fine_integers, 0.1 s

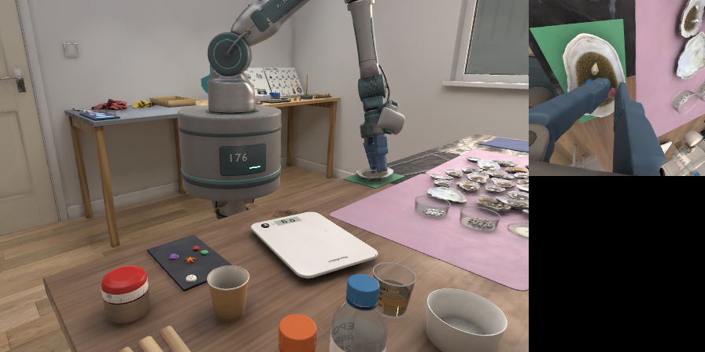R 293 399 41, 36 -3 -93, 93 -5 36, 13. Base. Camera 1151 -274 346, -90 31 -31, 33 95 0
29280,39944,4080,20632,19589,3592,1294,0,0,0

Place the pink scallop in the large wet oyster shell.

29425,39599,3354,20578,19658,3601,1158,18,10,0
